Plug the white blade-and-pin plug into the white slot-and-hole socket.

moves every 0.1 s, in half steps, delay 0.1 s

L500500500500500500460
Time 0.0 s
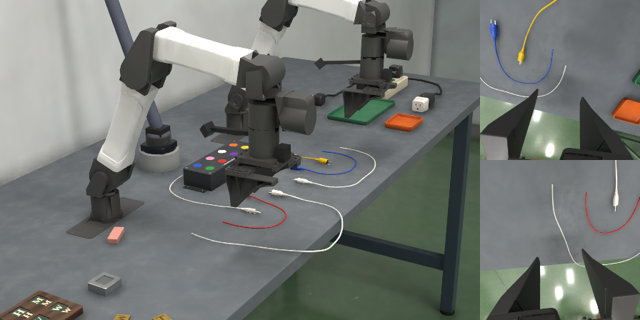C521 R497657604497600502547500588075 L567659734498600500547501588075

L485504478500500504460
L457510442497498510463
L437516413497498514500
L427522405498498516500
L423524402499498520500
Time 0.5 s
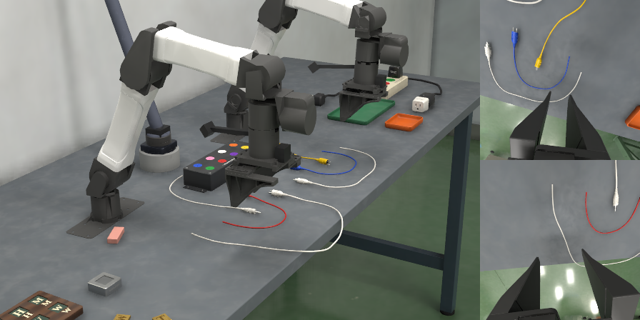C521 R497657604497600502547500588075 L559660723493600498546505588032

L423522402498496520500
L427518405497496519500
L429518404496498517500
L430518403496498517500
L431520405496498517500
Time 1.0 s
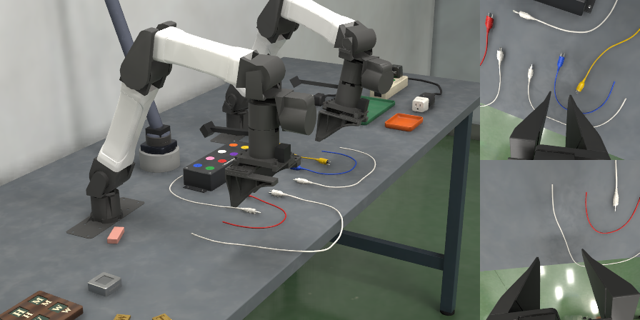C521 R497657604497600502547500588075 L541664700479598495543514589032

L429518406498498516500
L425518405499498518500
L423518406499496518500
L422522409499496518500
L431528420498498516500
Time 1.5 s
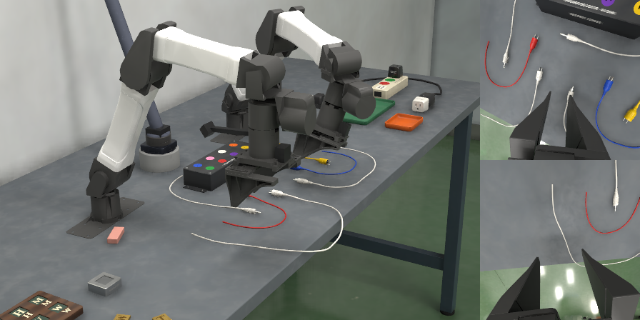C521 R497657604497600502547500588075 L524668677466594492539522590032

L445538438499500513500
L463536461499500509500
L481522480
hold
hold
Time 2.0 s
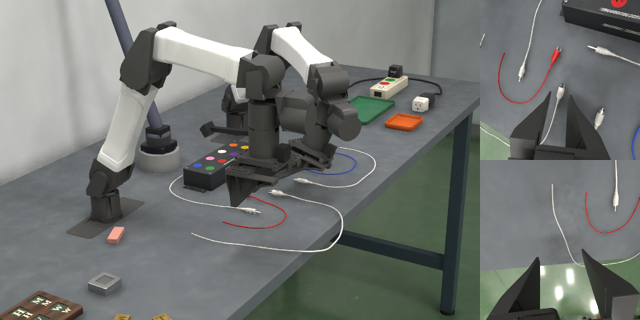C521 R497657604497600502547500588075 L515673666460591490537526589032

L497508497
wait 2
L496518500500500500495
L496530502498502496500
L494536502499504492500
L493526499498504490500
L491518493498504494500
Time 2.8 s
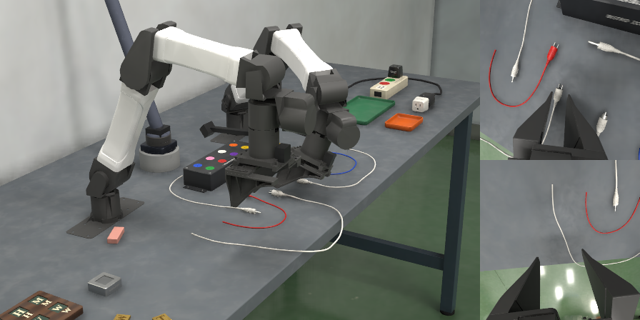C521 R497657604497600502547500588075 L515679667462592491538525589027

L491514493
L491512493497500499497
L492512490500500500494
L495508493506492504500
L500504494513482510500
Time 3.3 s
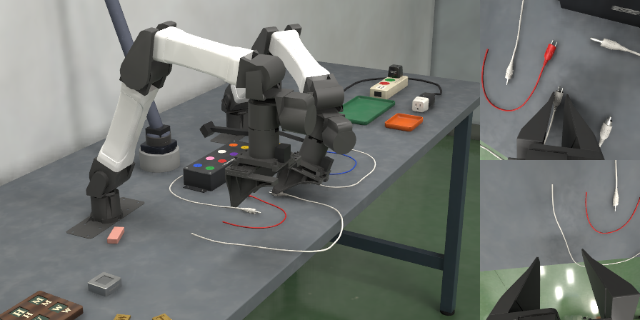C521 R497657604497600502547500588075 L514682666464593490539525589021

L501502493514476514500
L501504493515474516500
L505504496515472516500
L506506498514472518500
L503508501515472520500
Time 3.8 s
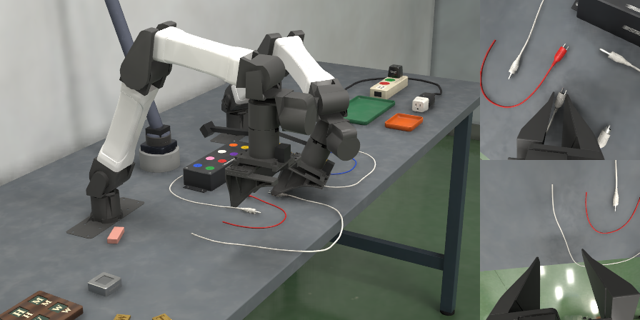C521 R497657604497600502547500588075 L514682665456590494521517596021

L500512504516472519500
L501510502514472518500
L502512499510474515497
L504524500509484507500
L502536506509496501500
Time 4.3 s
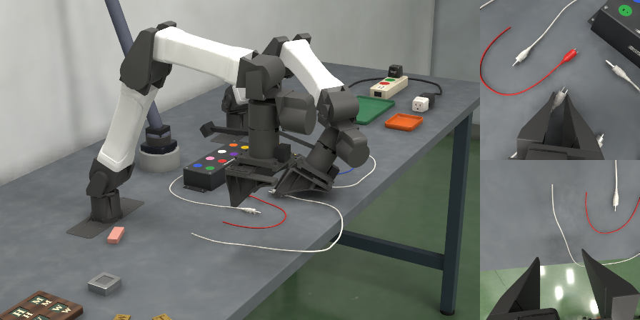C521 R497657604497600502547500588075 L514682665446584491497509600019

L505538507507500497500
L507538508507500497496
hold
L502536506506500498493
L504536505505500496493
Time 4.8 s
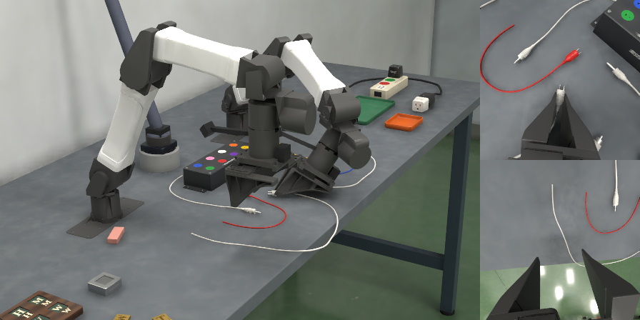C521 R497657604497600502547500588075 L514683665445583491495507600014

L505536507507502495494
L507536508507502495500
hold
L504536505
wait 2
L503502507
L499470509503504492500
L497458514498508484500
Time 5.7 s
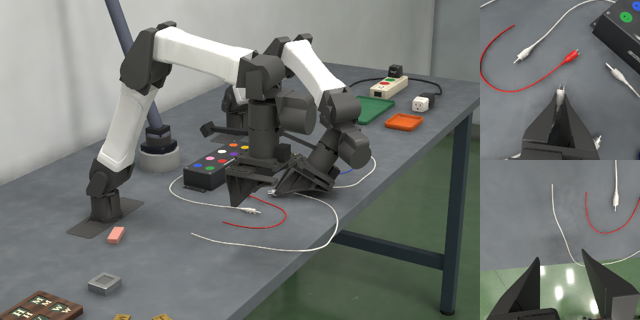C521 R497657604497600502547500588075 L514682666445583492495506600013

L492450516490512476500
L482452520482516471500
L478460526478520468500
L477474533479520465500
L478482537482520466500
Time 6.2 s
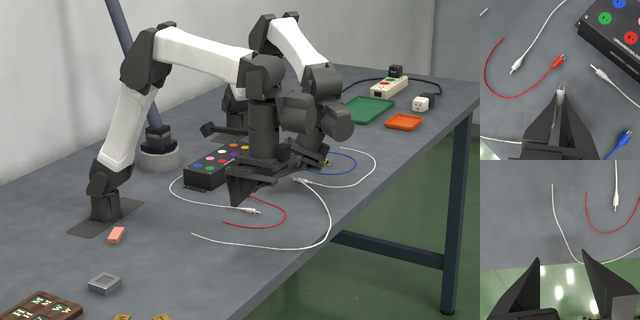C521 R497657604497600502547500588075 L511674671461592489508515599013

L479486539485520467500
L477484539483520468500
L475482540482520466500
L475480538482520466500
L478480535482520466500
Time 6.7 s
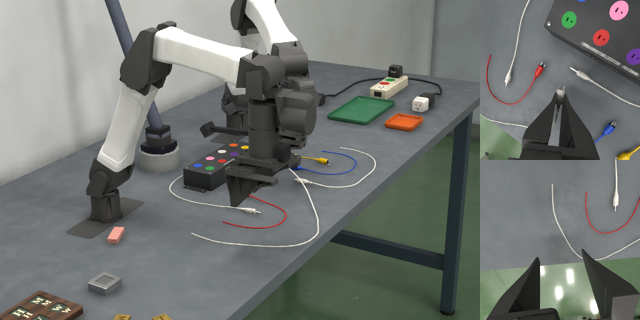C521 R497657604497600502547500588075 L505671680485597480528524593013

R498500505 L478482537482520466500
R486504540500498494500 L478484537483520468500
R473508576499498487500 L476486538483520468500
R465504605500496483500 L476486536480520467500
R468498608500496483500 L476486536480520467500
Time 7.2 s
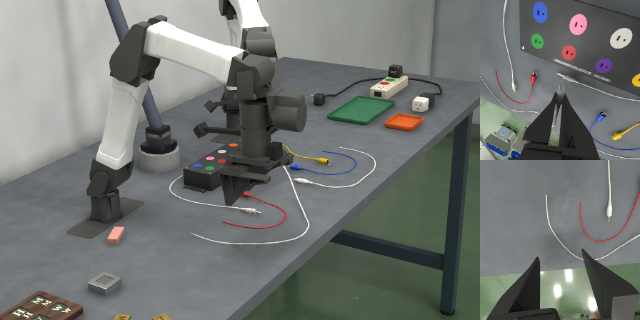C521 R494659613501600502546498589075 L500668688506594467550526583013

R466502607500496483500 L478484537482520466500
R463508606498496486500 L478482537483520468500
R463510606500496485500 L478482537483520468500
R464510608500496485500 L478484537482520466500
R459510607498496486500 L478486535482520466500
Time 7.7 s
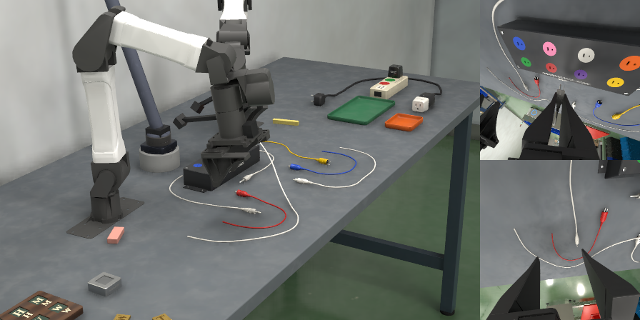C521 R486660638515599502542492591075 L494664696523584451568521570013

R458512608498496486500 L478484535482518466500
R462512604498496486500 L477482533481518469500
R466510602498496484500 L477482533481518469500
R466508602498496484500 L477484533483520468500
R466508602498498484500 L479488532483518468500
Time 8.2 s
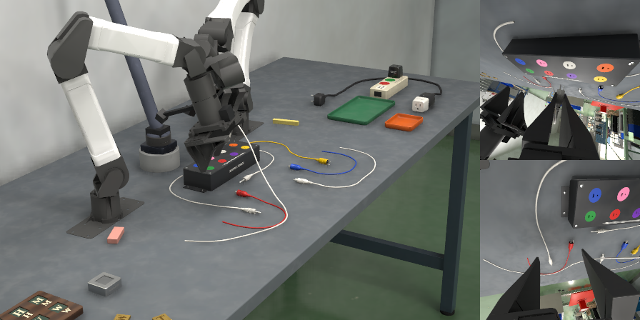C521 R478663665528596502536487592075 L488660705535568435583511555013

R466512602498498486500 L482502529485514474500
R468512597498496486500 L486516523489510479500
R478512563 L493514514493506488500
L496506506
R498504505499500498500
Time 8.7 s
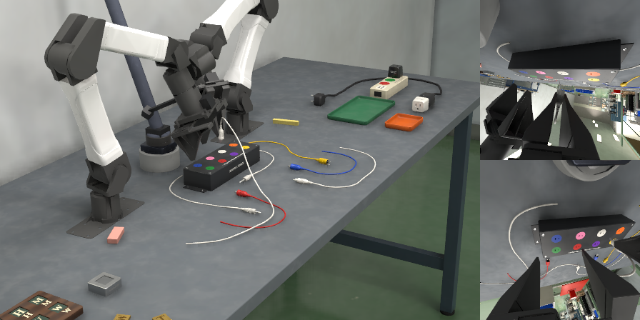C521 R471665686538593503532484593075 L484661710538555426589500546013

hold
hold
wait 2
L501510497495500498500
L503518497494502496500
L505526496493502494500
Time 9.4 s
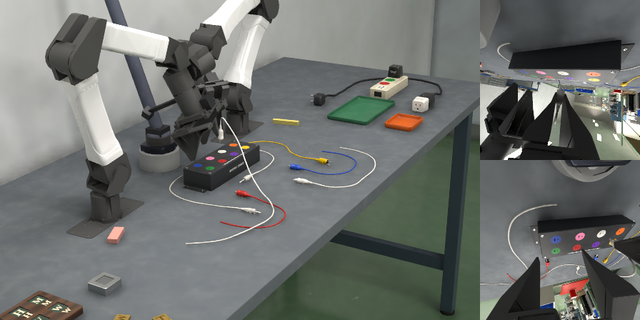C521 R471665686538592503532484593075 L484661710538554425589500546013

L504526494493502494500
L503522497
L504518498500500496500
L504520505505500496500
L505524513509502494500
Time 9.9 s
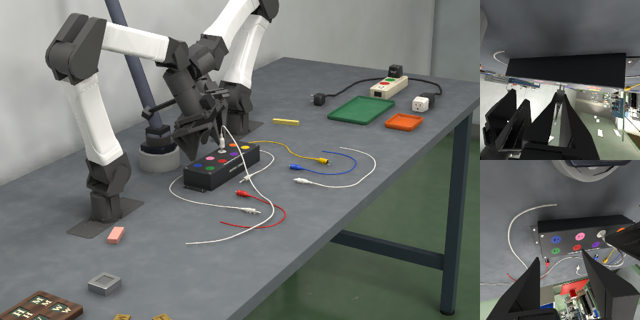C521 R471665686538592503532484593075 L484666709538551423590500545013

L507524517
L507524517509502496500
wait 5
L503532523516504496500
L501544530523508497500
L499556539528510499500
L495566547533512502500
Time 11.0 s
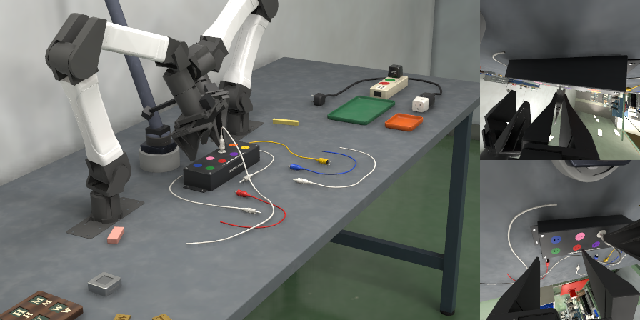C521 R471665686538592503532484593075 L484667709538551423590500544013

L496568549535512501500
hold
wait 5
L491580558539514501500
L487592564545516503500
L485596569546516507500
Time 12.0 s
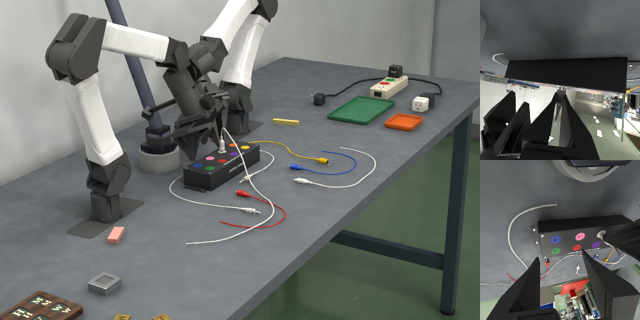C521 R471665686538592503532484593075 L484668709538552424590500544013

L484598571547518509500
L483602574549518510500
L481604575
L480606577552520511500
L478608578
L481612581554520510500
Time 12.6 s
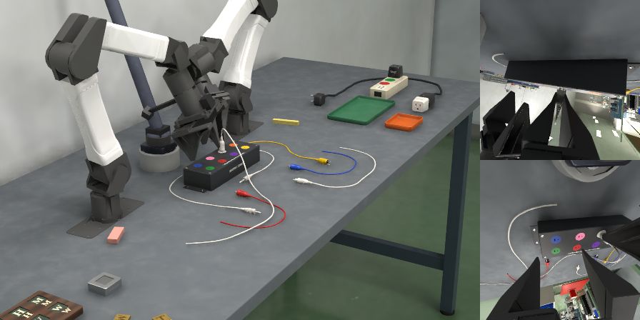C521 R471665686538592503532484593075 L484669709538553424590500544013

L482608583556520510500
L483610587558520511500
hold
L486588571546518507500
L490564549535514505500
L494542533523510504500
L492526523517508500500
L494524522515508500500
hold
hold
L498502505503502501500
L503482492491496499500
L503480490491496499500
L502480488
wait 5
R484488483 L502490495496498500500
R467474466 L502498499498500501527
R456462455 L501500502500500500500
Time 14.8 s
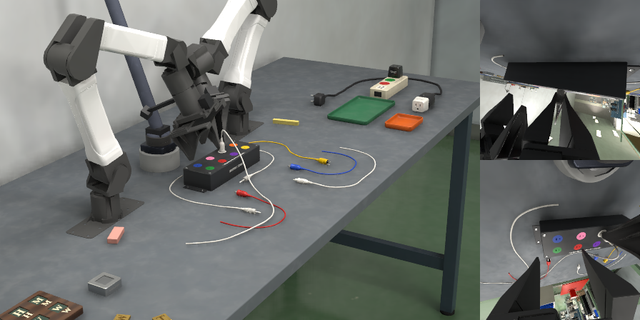C521 R469663684538592503532484593075 L484669709539551424589501546013

R457462453 L499498503
R455464453 L493488514
R455464458498500501500 L483470528
R470474473 L476446536
R489484489 L476426538
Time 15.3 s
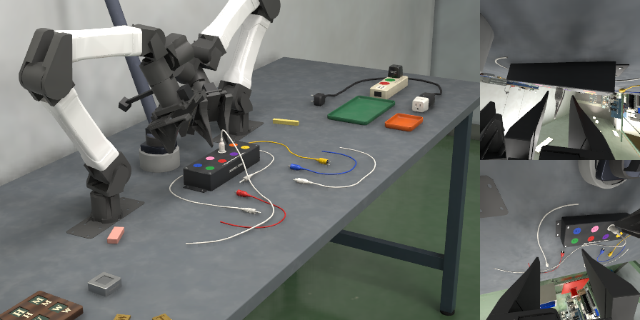C521 R459655674538593503532485594075 L482666713539552424589499545040

L477414544
L480416547
L488442533
hold
hold
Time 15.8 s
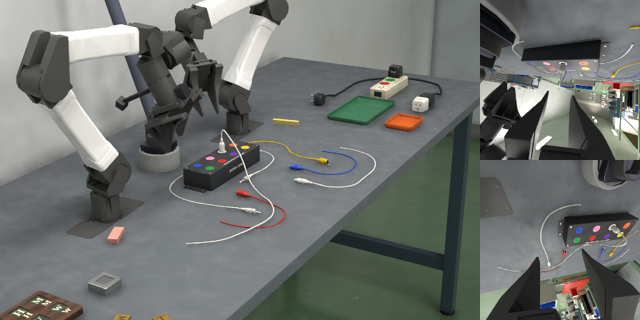C521 R458655673537593502532485594075 L478651722539552424589500545040

hold
hold
hold
hold
hold
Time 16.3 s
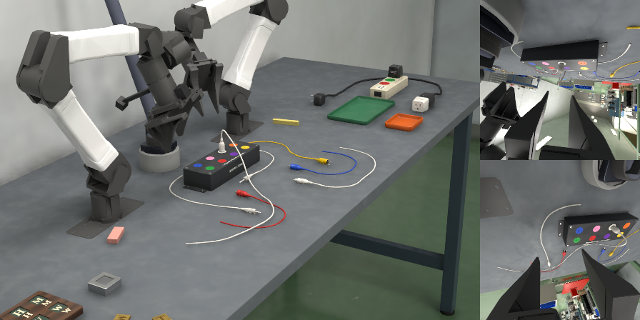C521 R458655673537593502532485594075 L478651722539552424589500546040

hold
hold
hold
hold
hold
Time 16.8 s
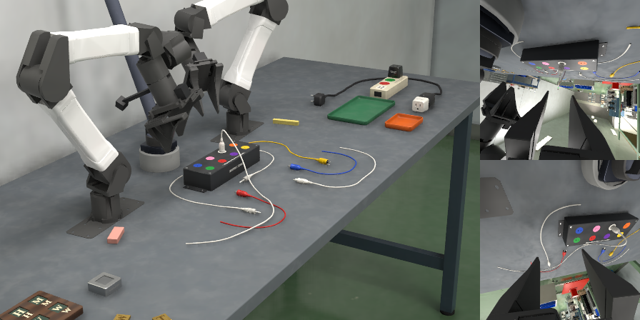C521 R458655673537593502532485594075 L478651722539552424589500546040

done
